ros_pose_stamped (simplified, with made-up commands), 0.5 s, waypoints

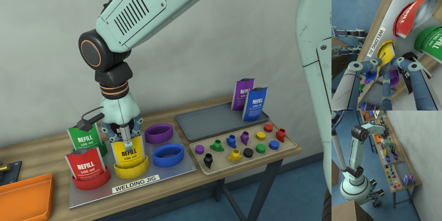R 415 120 124, -1 0 -100, 94 -35 -1, 22, tips 0 -21 146, 16 9 146, -16 8 146. Camera 33 278 523, 63 -48 -61, -63 -78 -4
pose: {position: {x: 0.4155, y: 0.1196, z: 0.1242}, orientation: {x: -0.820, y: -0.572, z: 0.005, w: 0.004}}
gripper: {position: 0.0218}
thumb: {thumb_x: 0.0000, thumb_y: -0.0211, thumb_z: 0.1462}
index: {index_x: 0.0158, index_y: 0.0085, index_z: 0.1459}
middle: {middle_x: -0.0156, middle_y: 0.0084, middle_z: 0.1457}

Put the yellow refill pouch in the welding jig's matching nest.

pose: {position: {x: 0.4155, y: 0.1195, z: 0.1229}, orientation: {x: -0.820, y: -0.572, z: 0.004, w: 0.004}}
gripper: {position: 0.0229}
thumb: {thumb_x: 0.0000, thumb_y: -0.0221, thumb_z: 0.1462}
index: {index_x: 0.0168, index_y: 0.0096, index_z: 0.1459}
middle: {middle_x: -0.0167, middle_y: 0.0095, middle_z: 0.1458}
